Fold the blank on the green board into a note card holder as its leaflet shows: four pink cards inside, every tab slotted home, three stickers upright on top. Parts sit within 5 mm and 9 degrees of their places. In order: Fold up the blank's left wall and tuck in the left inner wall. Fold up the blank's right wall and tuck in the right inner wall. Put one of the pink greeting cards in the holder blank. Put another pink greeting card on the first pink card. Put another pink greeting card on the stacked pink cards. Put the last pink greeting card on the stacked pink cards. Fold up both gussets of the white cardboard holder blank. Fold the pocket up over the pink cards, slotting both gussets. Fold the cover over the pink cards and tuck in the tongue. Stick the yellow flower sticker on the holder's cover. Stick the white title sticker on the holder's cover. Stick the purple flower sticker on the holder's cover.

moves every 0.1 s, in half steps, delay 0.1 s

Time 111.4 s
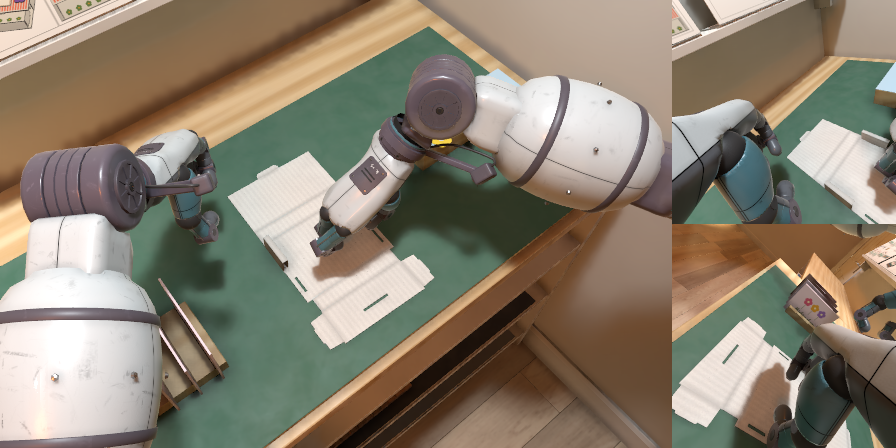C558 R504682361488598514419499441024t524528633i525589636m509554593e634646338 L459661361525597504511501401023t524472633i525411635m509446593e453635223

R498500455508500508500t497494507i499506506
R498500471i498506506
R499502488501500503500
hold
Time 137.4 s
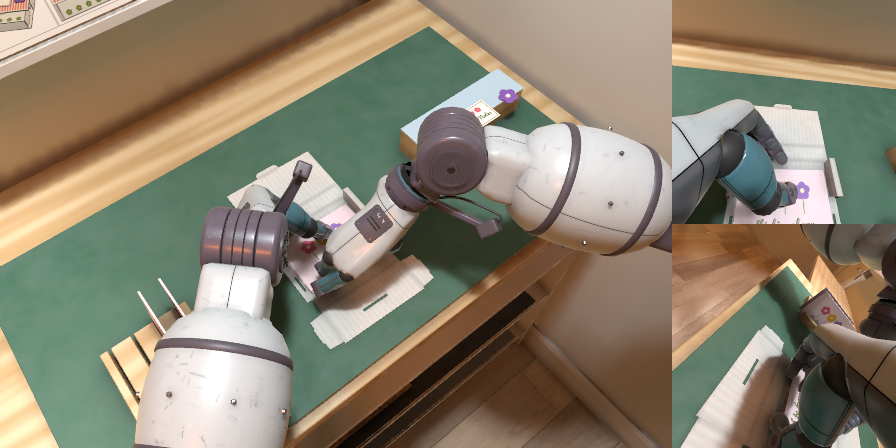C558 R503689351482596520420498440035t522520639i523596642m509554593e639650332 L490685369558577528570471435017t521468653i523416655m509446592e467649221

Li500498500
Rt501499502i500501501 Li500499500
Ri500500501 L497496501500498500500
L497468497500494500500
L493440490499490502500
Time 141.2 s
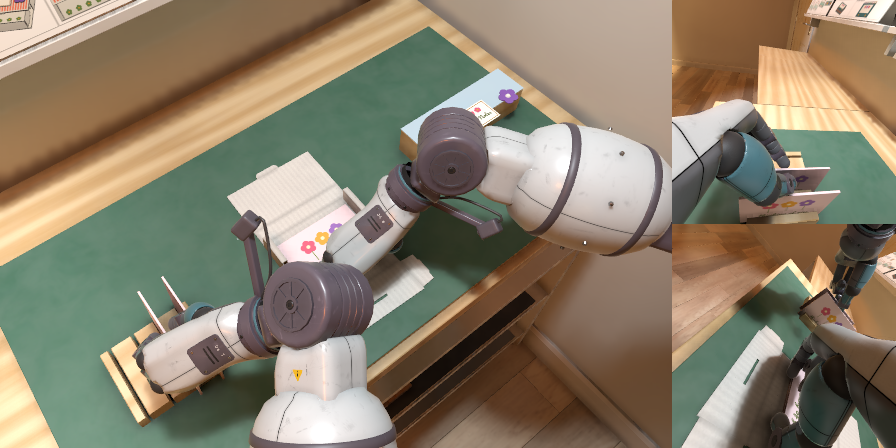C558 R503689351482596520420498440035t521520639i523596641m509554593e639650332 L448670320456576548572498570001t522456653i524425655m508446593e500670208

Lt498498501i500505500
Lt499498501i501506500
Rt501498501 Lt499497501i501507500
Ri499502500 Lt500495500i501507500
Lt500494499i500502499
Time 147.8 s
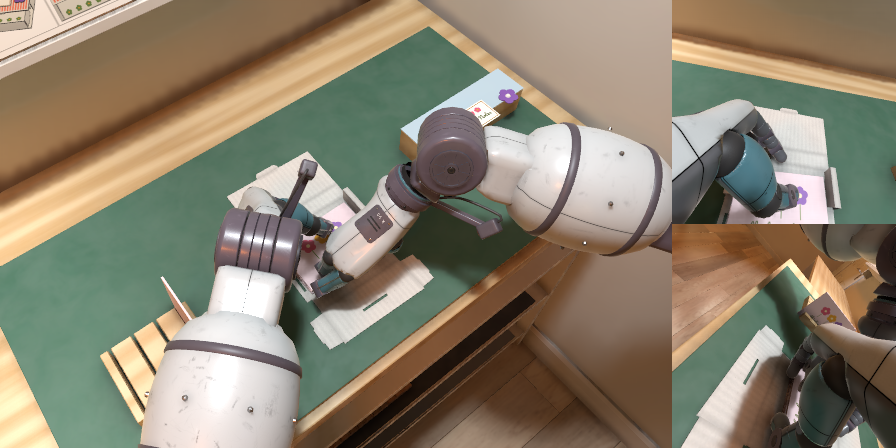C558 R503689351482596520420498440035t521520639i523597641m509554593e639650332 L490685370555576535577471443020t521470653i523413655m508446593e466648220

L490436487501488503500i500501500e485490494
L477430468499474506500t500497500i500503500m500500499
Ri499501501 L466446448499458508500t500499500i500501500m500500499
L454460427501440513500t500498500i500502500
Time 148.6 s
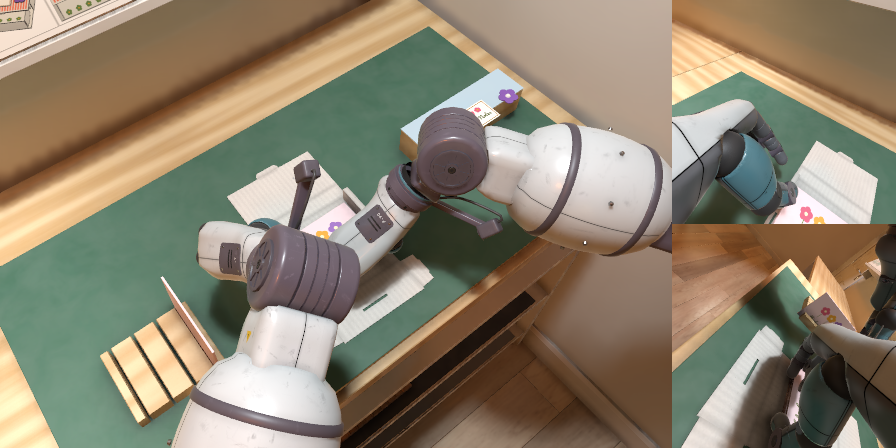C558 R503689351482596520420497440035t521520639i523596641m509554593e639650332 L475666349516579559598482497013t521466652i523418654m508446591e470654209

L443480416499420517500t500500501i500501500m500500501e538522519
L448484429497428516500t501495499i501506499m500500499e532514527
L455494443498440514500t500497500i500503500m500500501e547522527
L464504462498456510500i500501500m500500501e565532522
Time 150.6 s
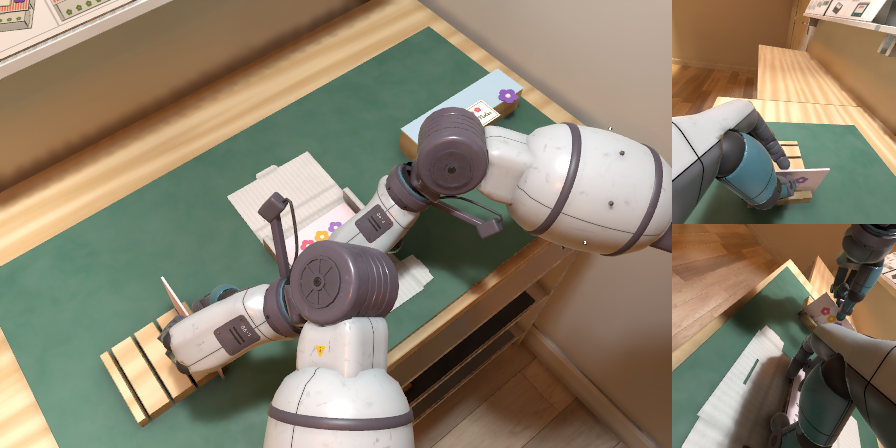C558 R503689351482596520420497440035t521521639i523597641m509554593e639650332 L455670325456576548572498570001t522458652i524428654m508445592e499669212

L499502502
Ri500500501 Lt500496499i500503500
Lt500494500i500504500
Rt501498502 Li500505500
Lt500496500i501505500
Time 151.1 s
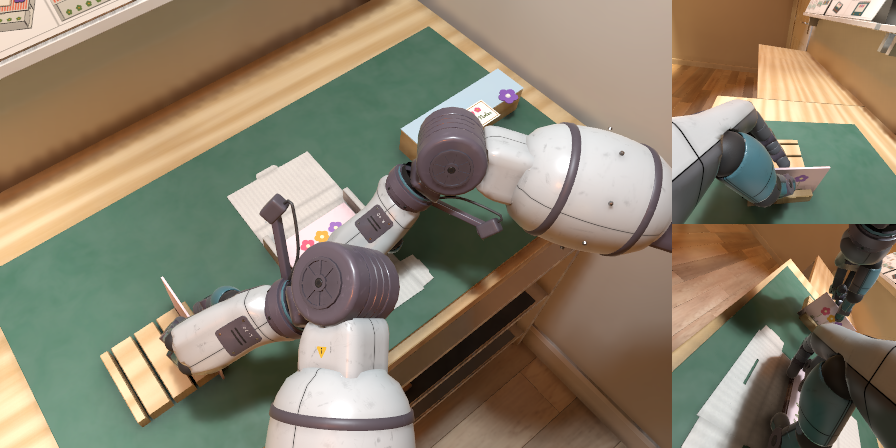C558 R503689351482596520420497440035t521520639i523597641m509554593e639650332 L455670325456576548572498570000t521456653i524427655m508445593e499669212

Lt500495500i501505500
Lt500499499i500502499
Lt500496498i500504498m500500498
Rt501499501i500501500 Lt501492496i502509496m500501496
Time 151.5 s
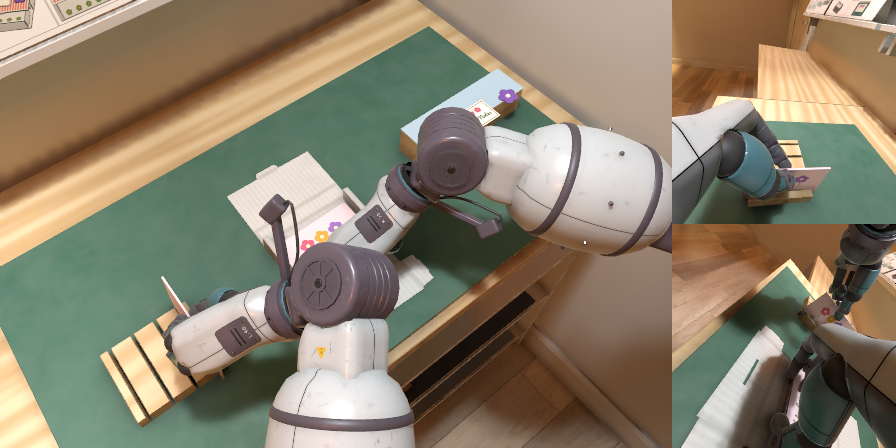C558 R503689351482596520420497440035t521520640i523596642m509554593e639650332 L455670325456576548572498570000t522452654i525431655m508445593e499669212

Lt501487496i502514495
Lm500500496
Lt501489497m500500496
Lm500500496
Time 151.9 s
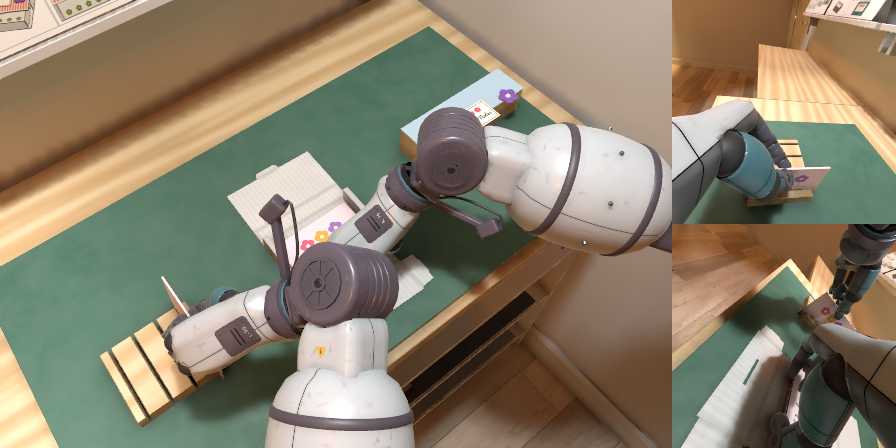C558 R503689351482596520420498440035t521520639i523596641m509554593e639650332 L455670325456576548572498570000t521450652i525432654m508446589e499669212

L499494502m500500496
L499460502m500500496
L501424503499502497500e479488528
L506422511499514493500m500500496e471484526
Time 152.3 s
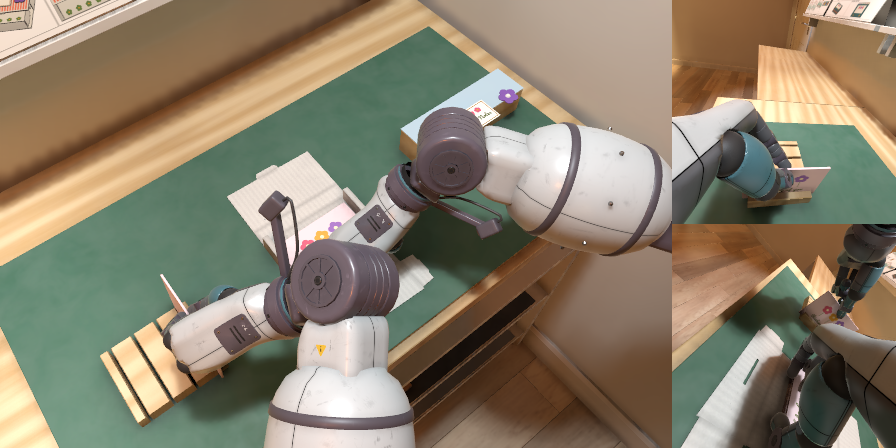C558 R503689351482596520420498440035t521520639i523596641m509554593e639650332 L455667325456576548572498570000t521450653i525432655m508446584e499669213

L512446523498528486500e474486515
L517476540495548476500e477490503
L524498554493566466500m500499498e474490495
L528510560495574463500e470488498
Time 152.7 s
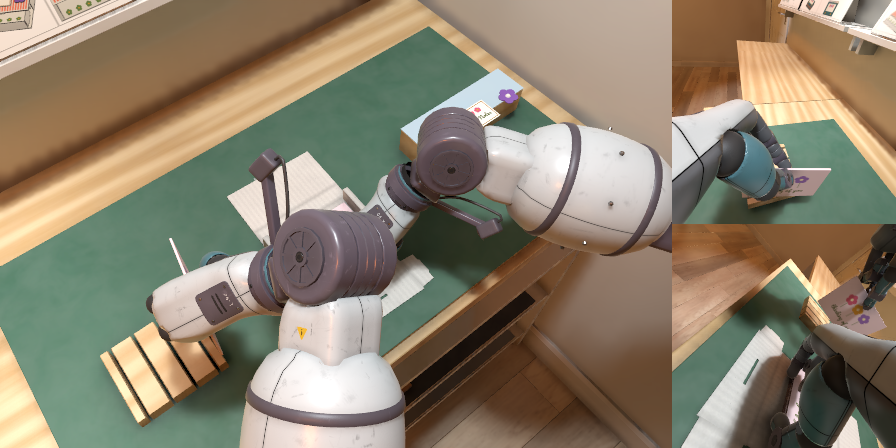C558 R503689351482596520420498440035t521521639i523597641m509554593e639650332 L458655330475581553584491554000t521450653i525432655m508446580e493666217

Rt502498501 L529510563496576461500e469484506
L531514564496576461500e466480518
L531514568496576459500
Rt502498502 L531518568494574458500
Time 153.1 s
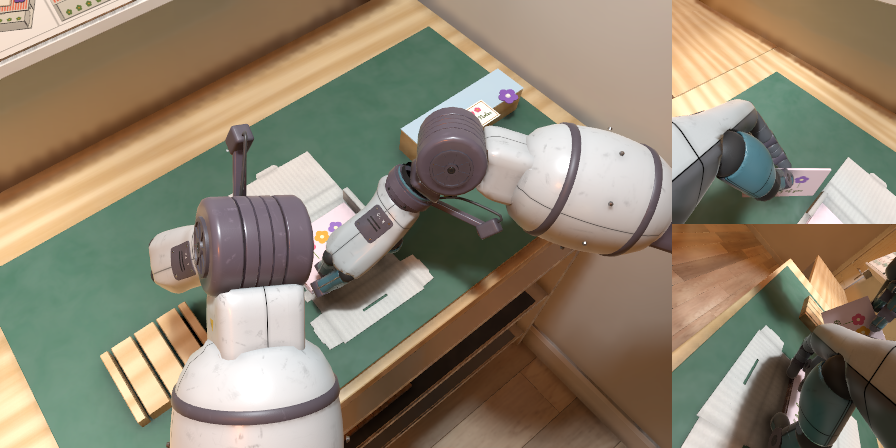C558 R503689351482596520420498440035t521520639i523596641m509554593e639650332 L468657343527583548594467504000t521450653i525432655m508445579e487662219

L530518570494572460500
L533524569493562462500e460450570
L535530568489550460500e455440572
L535538564484538462500e460436576
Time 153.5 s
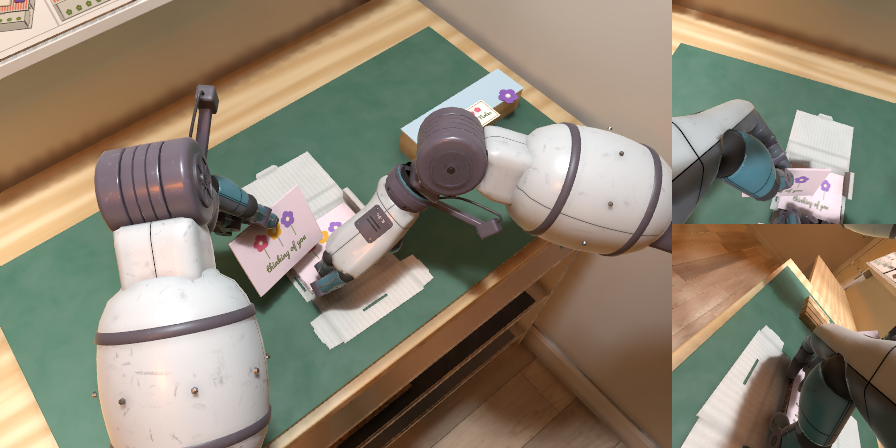C558 R503689351483596520420498440035t521520639i523596641m509554593e639650332 L477661357568571518572441463000t521450653i525432655m508445579e479654233

L535546559479528464500e469434580
L536554553471514467500e479434582
L532556547468506473500e491436579
Ri500500501 L520538529480500485500e498460549
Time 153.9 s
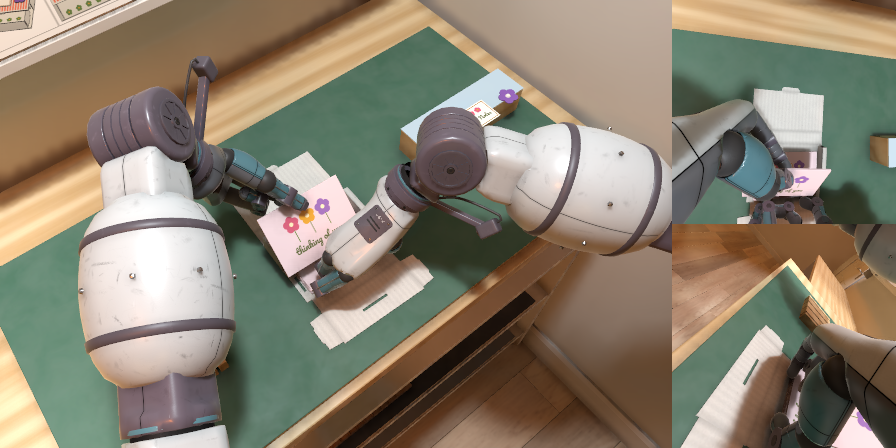C558 R503689351483596520420498440035t521520640i523596641m509554593e639650332 L486669368586551491544419461000t521450653i525432655m508445579e472639250

Rt501498501 L506514511493498495500e500486515
hold
hold
L501512494489502500500e490486507
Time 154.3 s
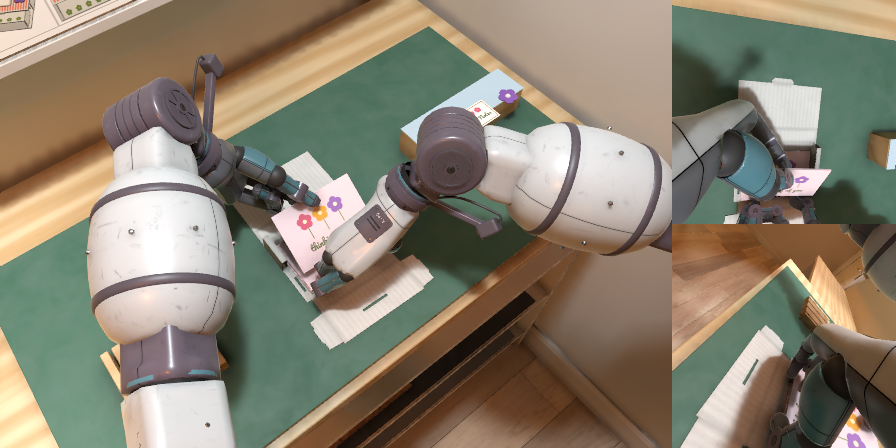C558 R503689351482596520420498440035t522520640i523596642m509554593e639650332 L489673371589543486537413469000t521450653i525432655m508445579e472634257

Ri500501500 L502524486478504499500e484472517
L501524487483502499500e486478511
L501522492493502501500t501492497i501509497e488490501
L500514496502502505500t500497499i500503499e486498487
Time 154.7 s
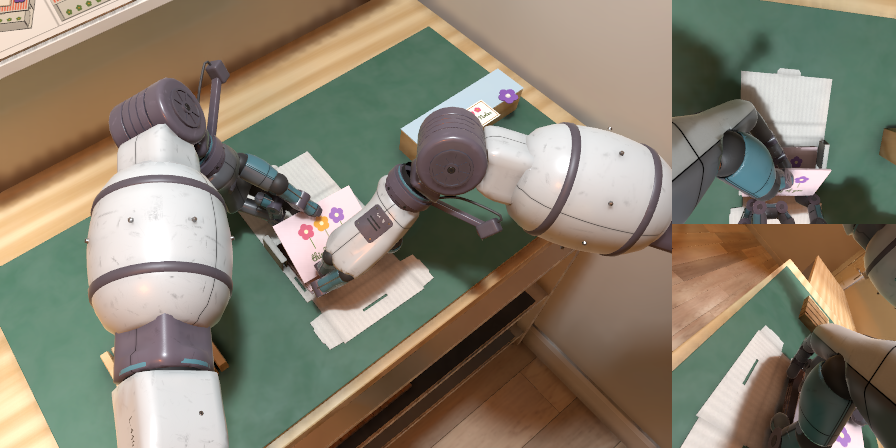C558 R503689351482596520420497440035t521520639i523596642m509554593e639650332 L489676369589541480536410477000t521450653i525432655m508445579e470630259

L501510498509500509500t500501500i500499500e483506475
L502508501515500511500e485510469
L502508501517500512500i500501500
L502506501518500513500i500501500
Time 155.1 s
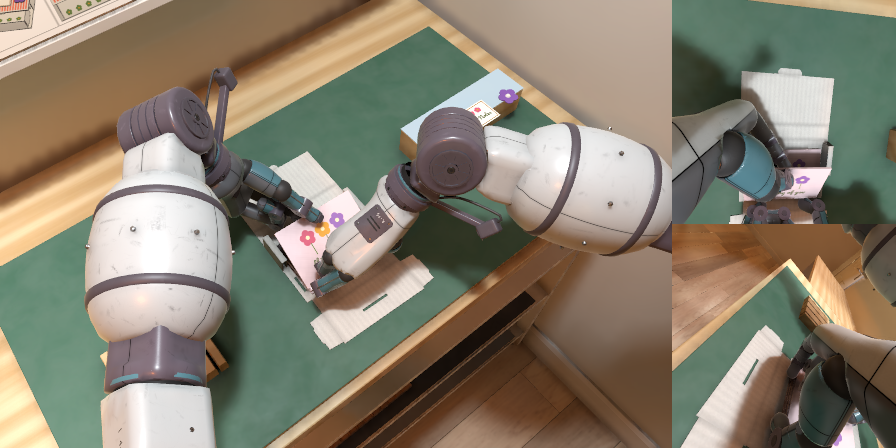C558 R503689351482596520420497441035t521520639i523596641m509554593e639650332 L490679368586547482541414472000t521451653i524430655m508445579e467631255

L503506499520500513500t500501500i500499500
L502506496521498516500t500505500i499495499m500500501
L503506497523498517500t500503500i500498499m500500502
L503506497524500515500t500505500i499496500
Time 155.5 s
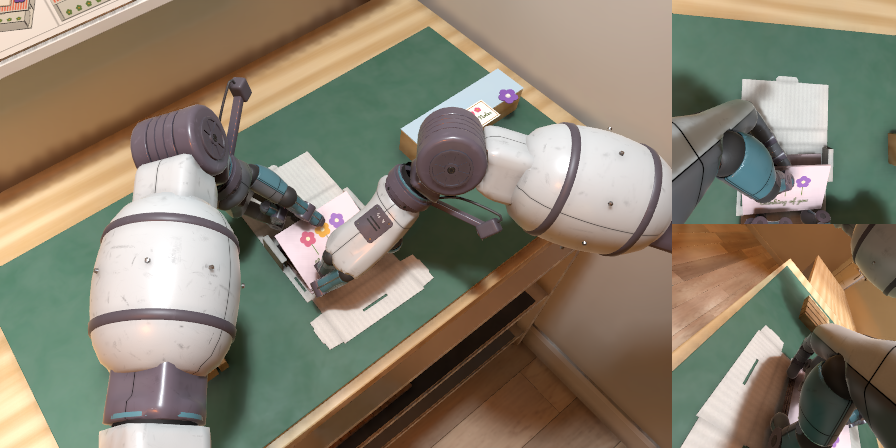C558 R503689351482596520420497440035t521520639i523596641m509554593e639650332 L490680368580559490550424459000t521453653i524429655m508445579e465635247

L503504499522500514500m500500502
L503506499521500516500t500506500i499494500m500503506
L503506499522500514500t501503500i500498500m500503506
L503506499522500514500t500505500i499495500m500502506
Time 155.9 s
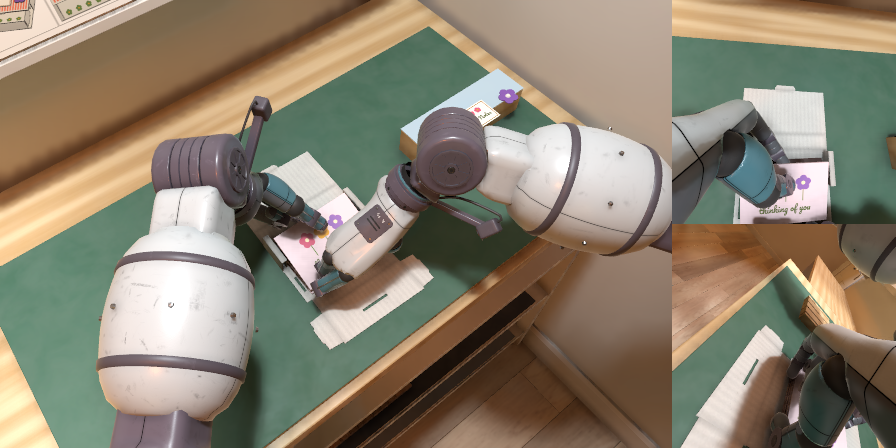C558 R503689351482596520420497440035t521520639i523596641m509554593e639650332 L490682368573569501559439447002t521458653i524425655m509445582e464639238

L500504500520500513500i499498500
L502506501518500513500t500506500i499495500m500500503
L499506502518500513500t501503500i500498500m500500503
L498506504515500511500t500505500i499495500m500500503
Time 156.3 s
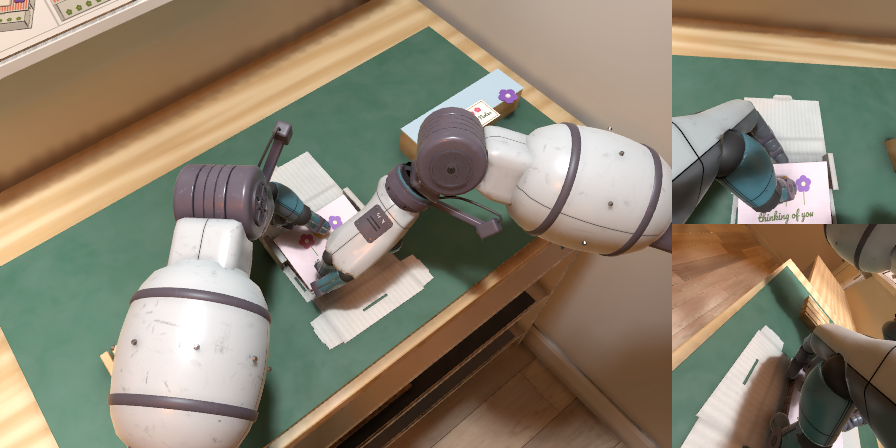C558 R503689351482596520420497440035t521520639i523596641m509554593e639650332 L490683368565575512564454439009t521463653i523420655m509448588e464643230

Rt502498502 L498502505514500508500t500502500i500498500m500499502
L498504505512498508500t500505500i499495500m500499502
Ri500501500 L497506503510498507500m500499502e498504486
L497502503507500505500m500499502
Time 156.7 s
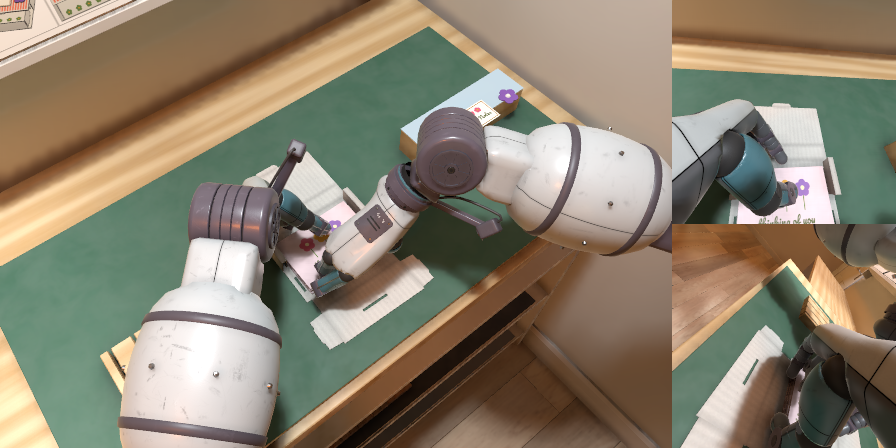C558 R503689351482596520420498440035t521520639i523596642m509554593e639650332 L490683369559578520567465435015t521467653i523416655m509447591e464645226

Lm500499501
hold
hold
R503490497497502501500 L497470497499500502500
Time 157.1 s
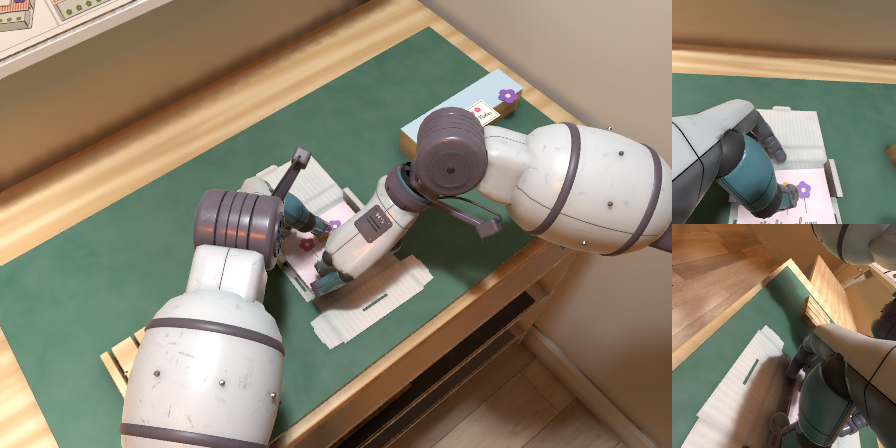C558 R503689351483596520420498440035t521520640i523597641m509554593e639650332 L489683370558579522568469434020t521470653i522413655m509446593e464645225

R507466494495506502500t502501498i501498497 L495440491500502504500t500501501
R511458494487518505500t501504498i500496499m500500499 L487432475501506512500
R516472494475530507500t501508498i501493499m500500496 L484452453500508520500t500501500i500499500
R520490494464542508500t500501498i500499498m500500499 L476470435499512528500
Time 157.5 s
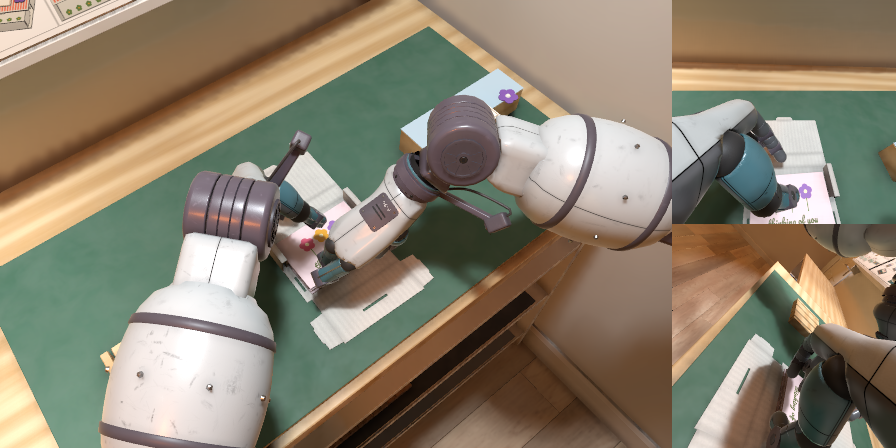C558 R505683350483597515415492449032t523522639i524594640m509554593e641650332 L487673366553582521569474432021t521471653i522413655m509446593e460642223

R521498496458550510500t501502495i501498495m500500501 L470480423499516532500t500501500
R523504497458554510500i501499496 L465488417500516535500e454470427
R523504497458556510500t501502497i501497498 L465492412499516537500t500502500i500499500e455466423
R523504497458556510500t500502499i501497500 L466490413499516537500e460466423
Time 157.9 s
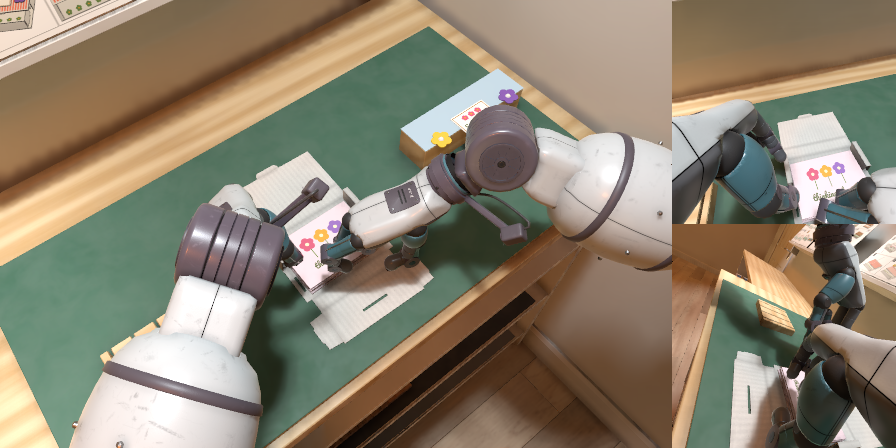C558 R509682349477597492404476488028t524525634i525591636m509554593e649655322 L479669349532593518566491425022t521472653i522412655m509446593e451637210

R524504495458554510500i501495500 L470492419498516534500
R526506496457554509500t499502500i500495500 L481498450499510522500
R524504495461550509500t500505500 L492500483
R514506498475532507500
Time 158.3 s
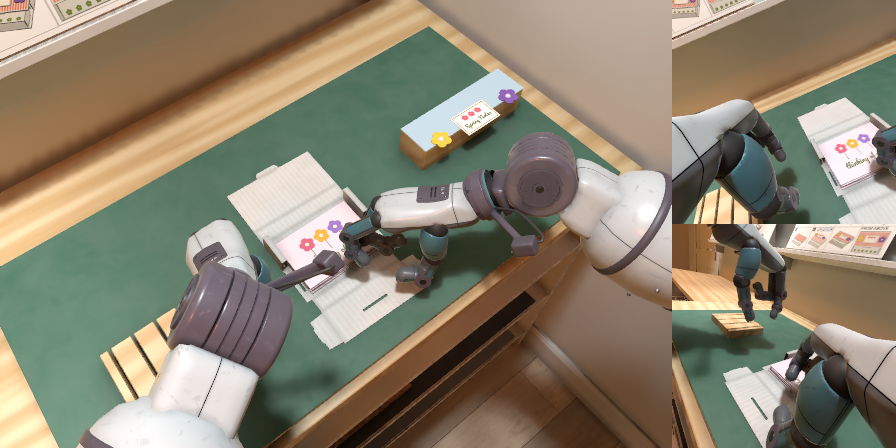C558 R514681347463589473410473535023t524527634i525585636m509554593e656662306 L473667335514598516559505420024t521473653i522411655m509446593e445631196

Rt500501499i500498499
R499502502500502500500t500502498i501495498m500500497
Rt500499500i500500499m500499500
Rt500500501i500501500m500500501
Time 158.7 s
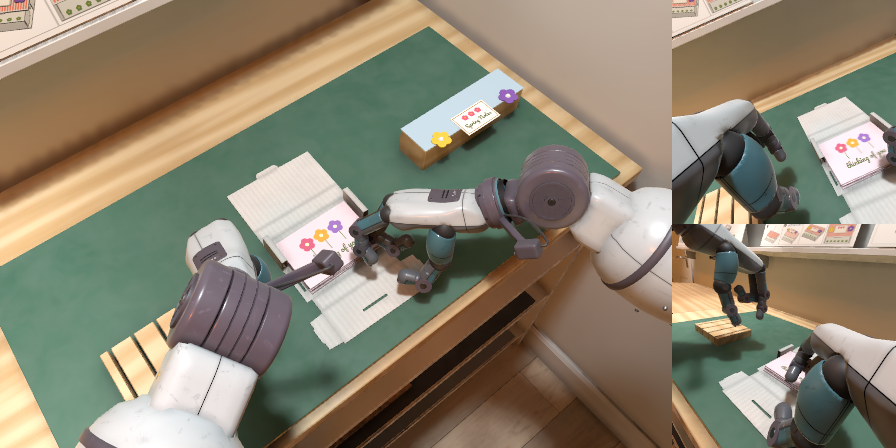C558 R515682347459586471414474545017t524531632i526582634m509554591e657665298 L473667335515598516559504420024t521473653i522411655m509446593e445631196

Rt500501501
R499500497i500501501 L501500498
hold
hold
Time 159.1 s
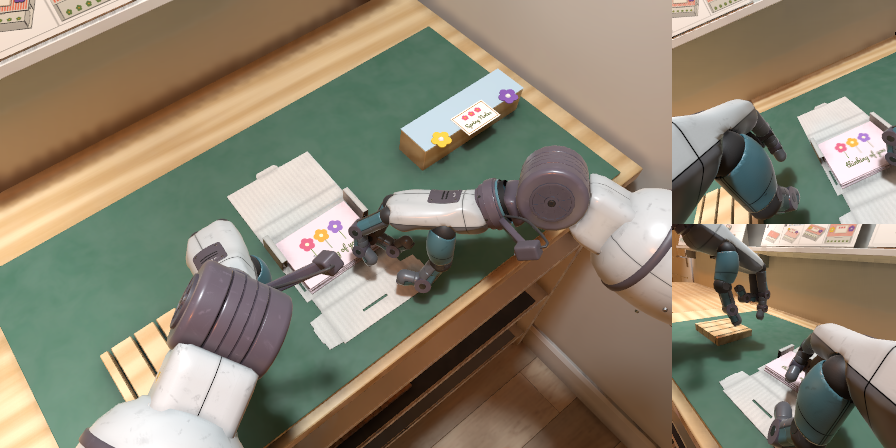C558 R515682346459586471414474545018t524532633i526584635m509554593e657665298 L473667335515598515559504420024t521473653i522411655m509446593e445631195

hold
Lt500501500i499498500
Lt500509502i499488502
Lt500522502i499476501
Lt501534500i500466499
Lt501528498
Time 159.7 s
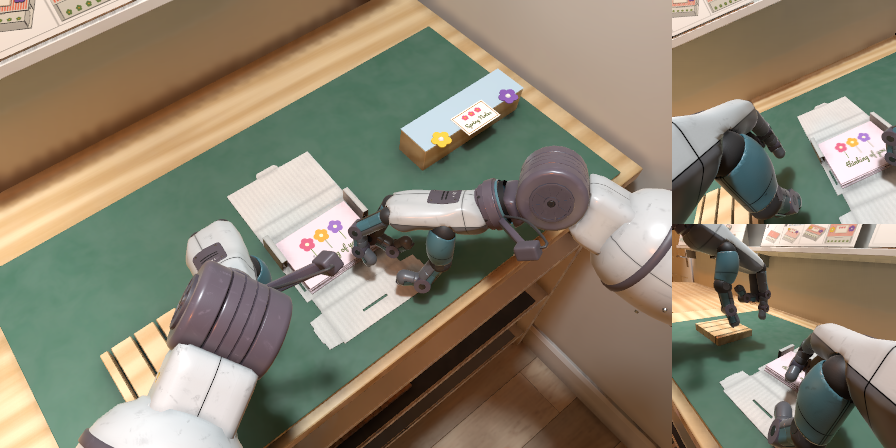C558 R515682346459586471414475545018t524532633i526584635m509554593e657665298 L473667335515598515559504420039t521482655i521399657m509446593e445631195

Lt500520496i500483496
Li500494498
hold
Lt500502500
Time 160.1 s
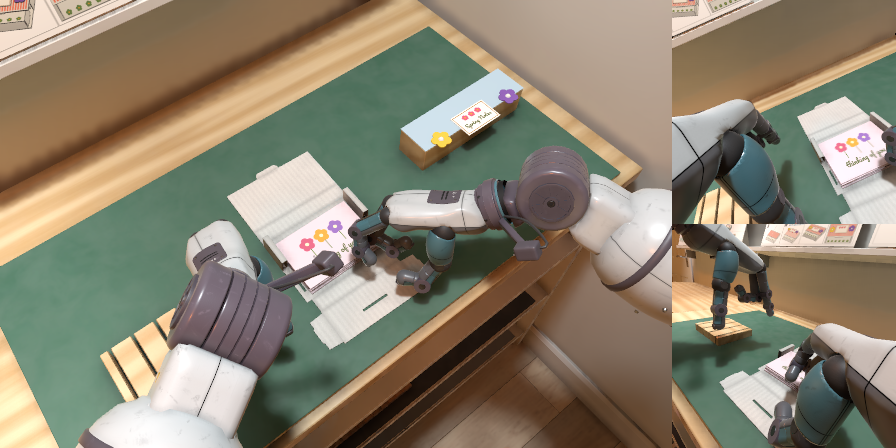C558 R515682346459586471414475545018t524532633i526584635m509554593e657665298 L473667335515598515559504420081t521512652i522375654m509446593e445631195

hold
hold
hold
R496504489490518498500t500501500 L508506497t500498501i500499500
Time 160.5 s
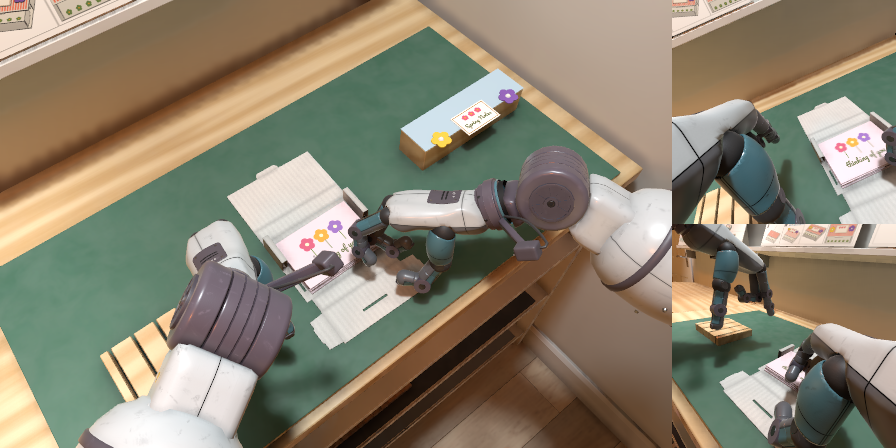C558 R515682346459586471414475545018t524532633i526584635m509554593e657665298 L473667335515598515559504420084t521514652i521373654m509446593e445631195

R491508481482536496500t500503499i500497499m500500499 L515510496t500495502i500502501
R490512474480542496500t500501500i500499500 L518512493t500493502i500504501m500500499
R489508475480544496500t500504500i500496500 L517510492t500499500i500501500m499500500
R489510475478544495500i501496500 L516512494t500499500i500501500m499500500
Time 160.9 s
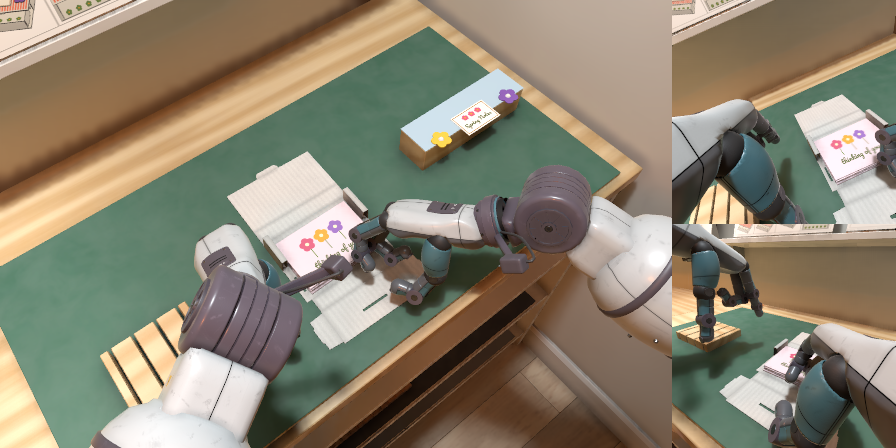C558 R513683343455584470425482564015t524533633i526583635m509554593e653670286 L476669334515598515559504420078t521509653i522376654m509446593e446633195

R490512478481540494500t500504500m500500501e450522410 L515512496t500499500i500499500m500500501
R493506486489526495500i500498500e473510448 L515512496t500493502i500504501m501500498
R498502495t500501499i500497499m500500499 L518512495t500497500i500499499m501500500
R501502498500502500500t501505498i501494498m500499496 L518514495t500496500i500501499
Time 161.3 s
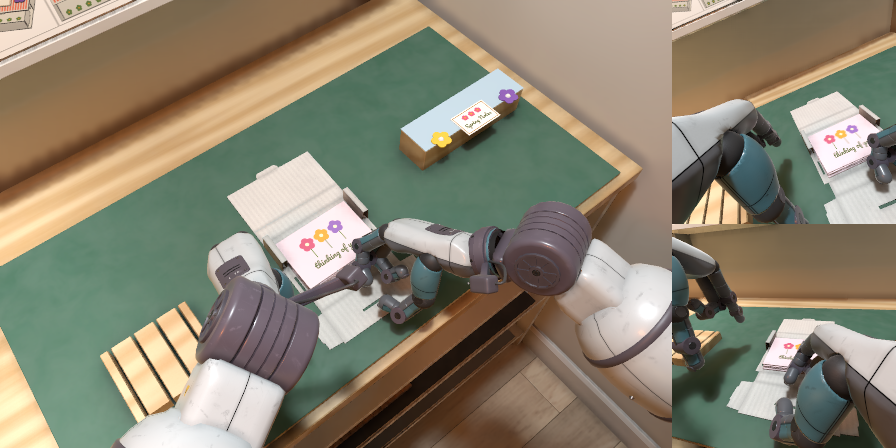C558 R511685339449581472444494583010t524537633i526579635m509554593e644675269 L479671333515598516559504420074t521507654i522380656m508446593e447634194

Rt499500500i500500501m499500500 L517512497t500498499i500500499
Rt500501500i500499500m500500501 L516512494t500498499i500502499
Rt499498501i499503501 L516512494498502499500t500497500i500504500
L516512494t500496500i500504500
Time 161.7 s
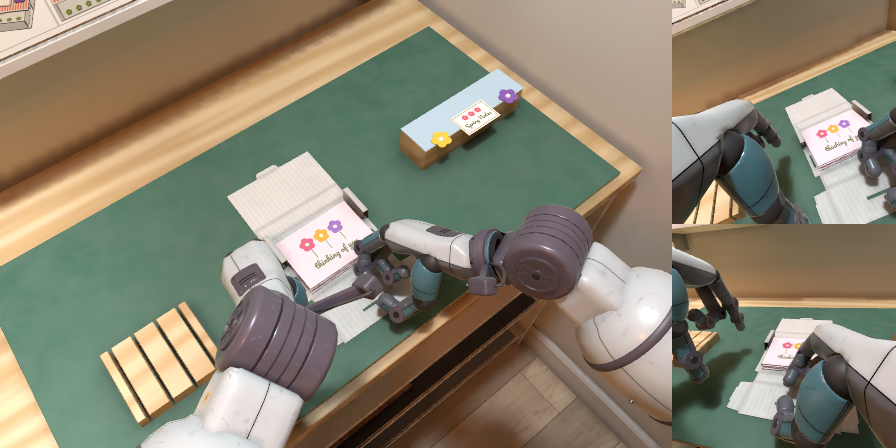C558 R511685339449581472445494583006t524539633i527577635m508554592e644675269 L483674332515598515559504420068t522503653i522382655m509446593e449636194

Rm500500501 L518512495t500495500i500505500
L518512495
L518512495t500496500i500504500
L516512494t500496500i500505500
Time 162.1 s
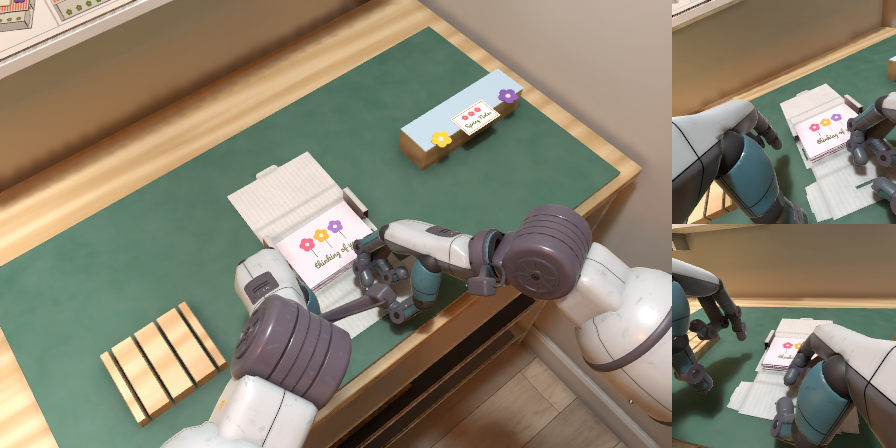C558 R511685339449581472445494583008t524538633i526578635m509554593e644675269 L487677330515598515559503419060t522497653i522388655m509446593e450638193

L516512494t500496500
L515510496t500496500i500504500
L516512494t500495500i500505499
L516512494i500505497e503506499
